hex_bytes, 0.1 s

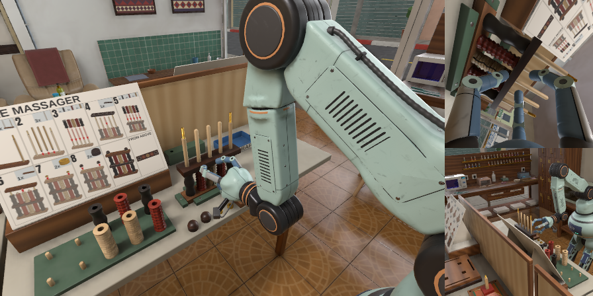R -37 408 538, -60 13 79, -9 -99 9, 41, tips 0 -28 146, 25 15 146, -25 14 147. Base. Camera 1360, -1 53 85, 100 2 0

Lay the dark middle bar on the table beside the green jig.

7E07FB8317C37E57FFB64800800800800800800800800800800800800
